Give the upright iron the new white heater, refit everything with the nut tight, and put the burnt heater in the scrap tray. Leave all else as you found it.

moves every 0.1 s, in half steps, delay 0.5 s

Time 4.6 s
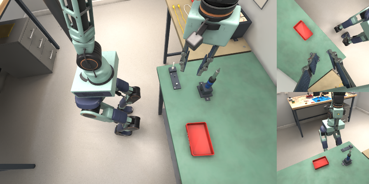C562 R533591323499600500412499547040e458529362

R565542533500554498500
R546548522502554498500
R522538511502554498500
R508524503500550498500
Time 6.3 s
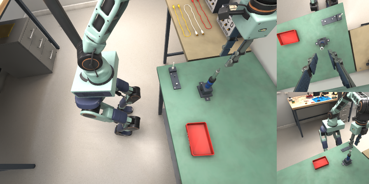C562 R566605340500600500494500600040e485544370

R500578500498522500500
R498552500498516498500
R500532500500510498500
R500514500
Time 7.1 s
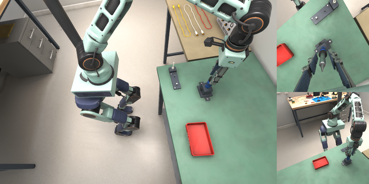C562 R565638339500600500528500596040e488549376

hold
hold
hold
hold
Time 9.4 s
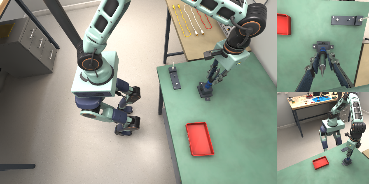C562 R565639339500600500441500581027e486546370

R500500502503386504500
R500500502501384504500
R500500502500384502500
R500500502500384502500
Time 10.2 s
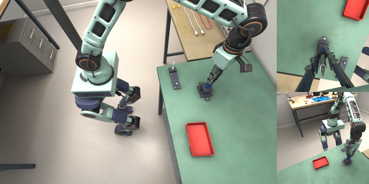C562 R565638339501600500429500429027e483543359

R500500502500386502500
R500500502500386502500
R500500502500384500500
R500500502502384500500
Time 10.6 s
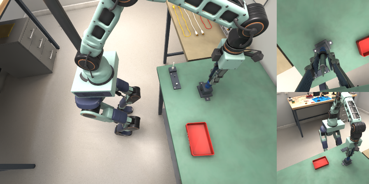C562 R565638339500600500509500400027e483543353

R500500502502384502500
R500500502500384502500
R500502502500384502500
R500502502500384502500e501504482
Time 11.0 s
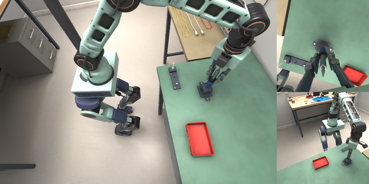C562 R565638339500600500581500442027e482543348

R500502502500386502500
R500502502500386502500
R500502502501390504500
R500502502500414502500
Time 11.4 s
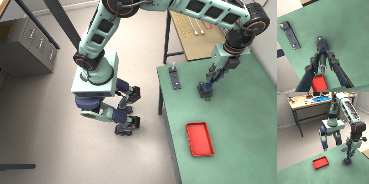C562 R565638339501600499597500524027e481543343

R500502502500442502500
R500502502500456502500
R500502502500458502500e502508484
R501504504500458502500e500524447
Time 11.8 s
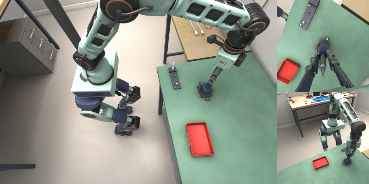C562 R565638339501600500546500589027e480544338

R500502502500470500500e499528439
R500502502502486500500
hold
hold
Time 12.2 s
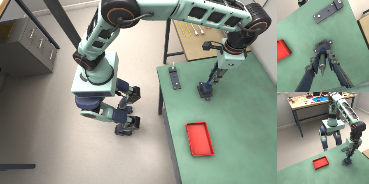C562 R565638339500600500508500600027e481545335

R500502502500502500510
hold
hold
hold
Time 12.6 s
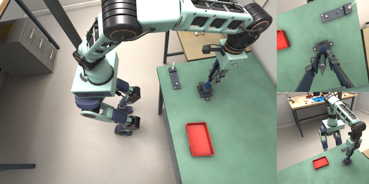C562 R565638339500600500494500600027e480549328

R500500498502512500500
R500500500500554500500
R500500500500598500500
R500500502500616500500
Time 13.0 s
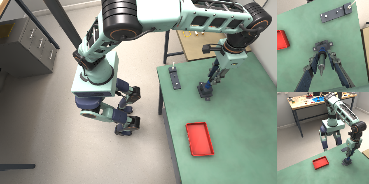C562 R565638339500600499494501600037e480549328

R500500498500620498500
R500500498498620498500
R500498500498620500500
R500498500500620500500
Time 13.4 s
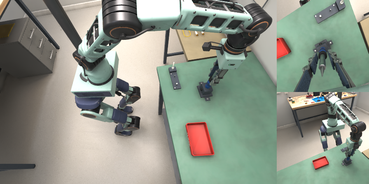C562 R565638339500600500522500598037e480548329

R500500500500618500500
R500500500500618500500
R500500500500620500500
R500500500498620500500
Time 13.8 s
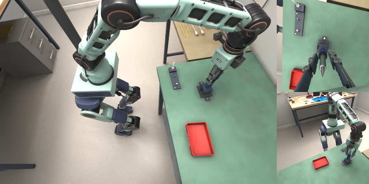C562 R565638339500600500590500544037e480545335

R500500500498618500500
R500500500500618498500
R498500498500618498500e500496516
R498500500500620500500
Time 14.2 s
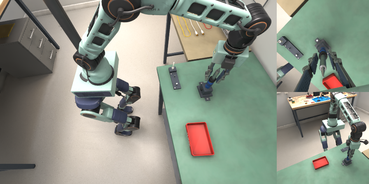C562 R565638339500600500590500457037e481544341

R502500502500620500500
R502500500498618500500
R500500500498620500500
R498500500500620498500
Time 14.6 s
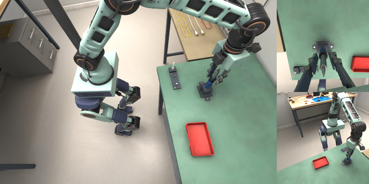C562 R565638339500600500511500401037e482543348

R498500500500618498500
R500500500500620500500
R502500500500618500500
R500500500500620500500
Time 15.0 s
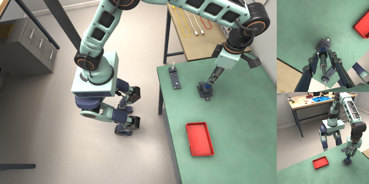C562 R565638339500600500437500422037e483543352

R498500500498620498500
R500500500498620498500
R500500500500620500500
R500500500500620500500
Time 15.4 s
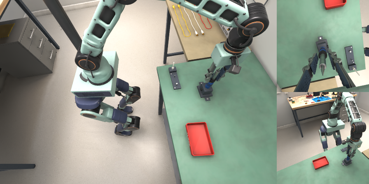C562 R565638339500600500400500500037e483543357

R500500500498608500478
R500500500498566500500
hold
hold
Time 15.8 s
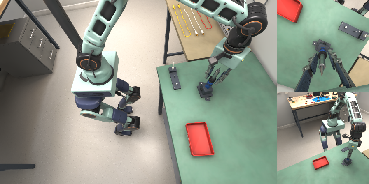C562 R565638339500600500448500585037e485544364

hold
hold
R500500502502488500500
R500500502502446500500
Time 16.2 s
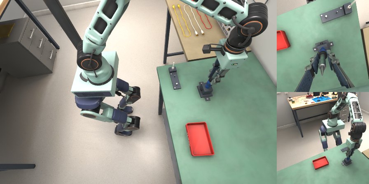C562 R565638339500600500496500600027e486545367

R500500502502402500500
R500500502502382500500
R500500502502380502500
R500500502502380502500
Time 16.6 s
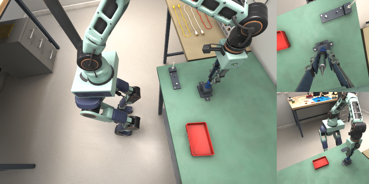C562 R565638339500600500495500600027e486545367

R500500502502380502500
R500500502502380502500
R500500502503380504500
R500500502501380504500
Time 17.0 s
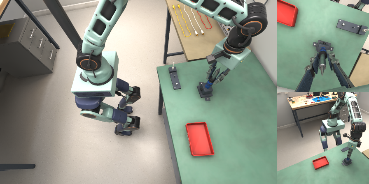C562 R565638339500600499423501564027e484544362

R500500502500380502500
R500500502500380502500
R500500502500380502500e499502468
R500500502500380502500
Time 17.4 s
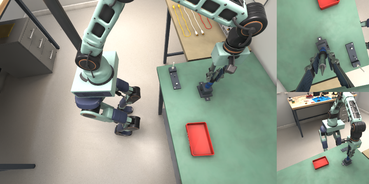C562 R565638339501600500400501491027e483543358

R500500502500380502500
R500500502500380502500
R500500502500380502500
R500500502500378502500
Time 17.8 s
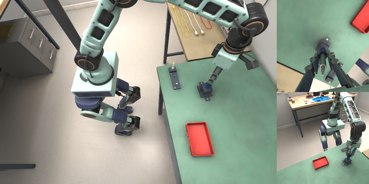C562 R565638339501600500455500411027e482542351

R500500502500380502500
R500500502500380500500
R500500502500380500500
R500500502500380502500
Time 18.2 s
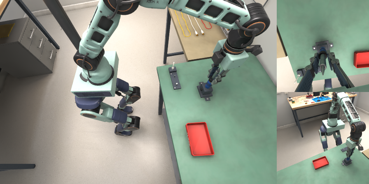C562 R565638339500600500542500409027e481543346

R500500502500380502500
R500500502500380502500
R500500502502382502500
R500500502500382502500
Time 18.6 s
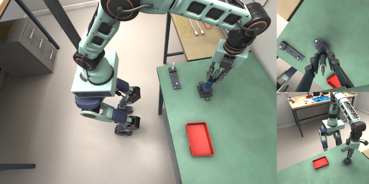C562 R565638339500600500594500466027e481544342

R500500502500380502500
R500500502500380502500
R500500502500392502500e503518467
R500500502500436502500
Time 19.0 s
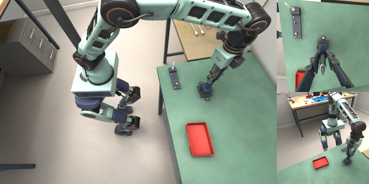C562 R565638339500600500579500561027e480545335

R500500502500478500500
hold
hold
R500500502500502500510
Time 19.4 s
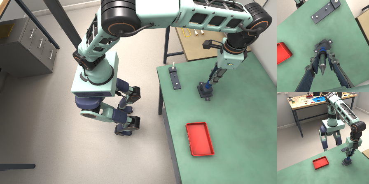C562 R565638339500600500504500600027e480548328

hold
hold
hold
R500502498500512500500
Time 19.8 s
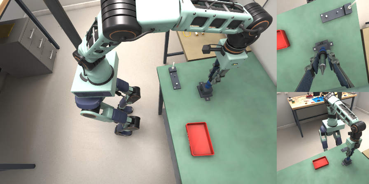C562 R565638339500600500494500600027e480549327

R500502500500554500500
R500502500500598500500
R500500500500618500500
R500498500500618500500
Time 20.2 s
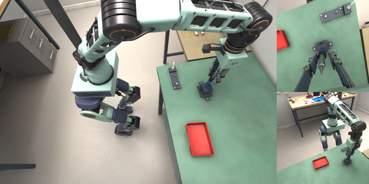C562 R565638339500600500495500600037e480549327

R500498500500618500500
R500500500498620500500
R500500500498620500500
R500500500500620498500
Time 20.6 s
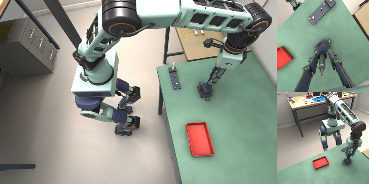C562 R565638339500600500553500585037e480547332

R500500500500620498500
R500500500500618500500
R500500500500620500500
R500500500500620500500
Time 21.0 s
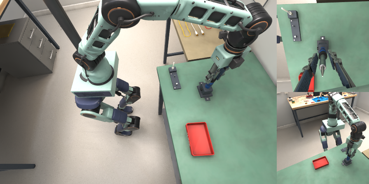C562 R565638339500600500599500511037e481545338

R500500500500620500500
R500500500500618500500
R498500500498620500500
R500500500498620500500
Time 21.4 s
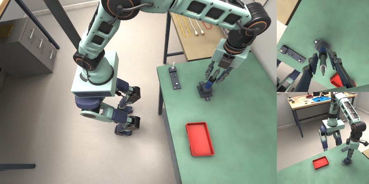C562 R565638339500600500578500438037e481543343

R500500502500620500500
R500500500500620498500e502500516
R500500500500618498500
R500500500500620500500
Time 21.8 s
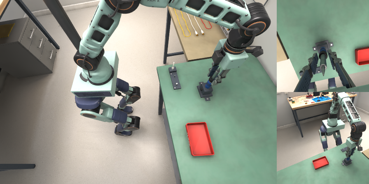C562 R565638339500600500489500401037e482543350

R500500500500620500500
R500500500498618500500
R498500498498620500500
R500500500500620498500
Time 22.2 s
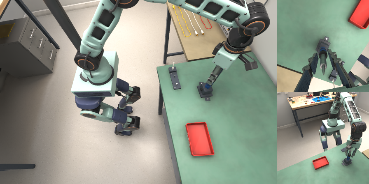C562 R565638339500600500415500447037e483543354

R500500500500618498500
R500500500500620500500
R500500500500620500500
R500500500498608498478
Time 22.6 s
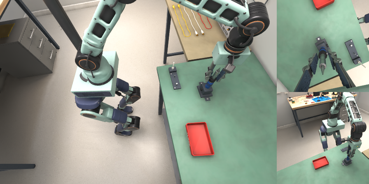C562 R565638339500600500403500523037e484543358

R500500500498564500500
R500500500500522500500
hold
hold
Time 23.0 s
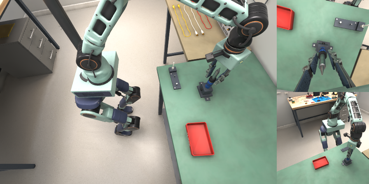C562 R565638339500600501458499591037e485544363

R500500502
R500500502500488500500
R500500502500444500500
R500500502500402502500
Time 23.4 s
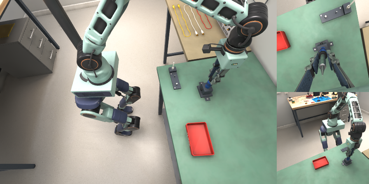C562 R565638339500600500497500600027e485545367

R500500502500382502500
R500500502502380502500
R500500502502380502500
R500500502502380502500
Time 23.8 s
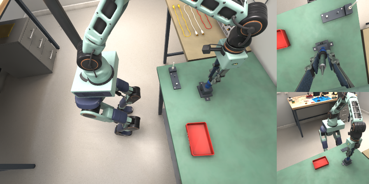C562 R565638339500600500479500598027e485544366

R500500502502380502500
R500500502502380502500
R500500502500378502500
R500500502501380504500
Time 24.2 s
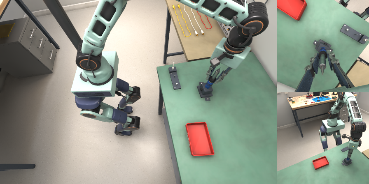C562 R565638339500600499411500546027e484543361

R500500502501380504500
R500500502500380502500
R500502502500380502500
R500502502500380502500
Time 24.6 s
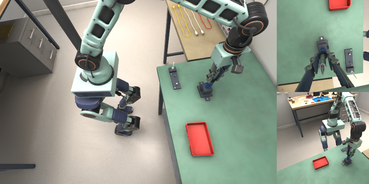C562 R565638339501600500409501458027e482542355

R500502502500380502500
R500502502500380502500
R500502502500380502500e497504468
R500502502500380502500
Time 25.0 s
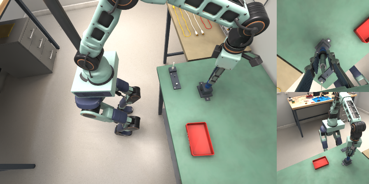C562 R565638339501600500476500403027e482542350

R500502502500380502500
R500502502500380500500
R500502502502380502500
R500502502502380502500
